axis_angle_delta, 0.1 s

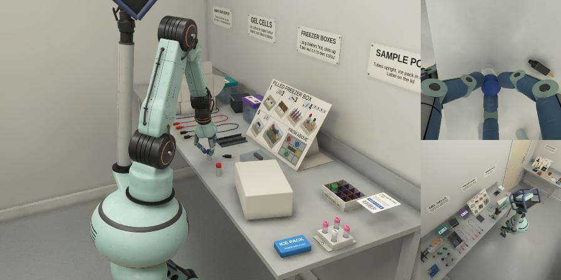R 265 260 59, 13 12 -98, 87 -48 6, 18, tips 0 -17 146, 15 9 146, -14 8 146. Base. Camera -263 -1127 813, 33 84 -43, 93 -38 -4

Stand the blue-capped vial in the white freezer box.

position: 0.2 -0.1 2.8; rotation: 0.00 0.00 -1.00 2.0; gripper: 0.3; thumb: 0.0 0.7 -0.3; index: -0.9 -0.5 -0.4; middle: 0.9 -0.5 -0.4
base: 0.0 0.0 0.0
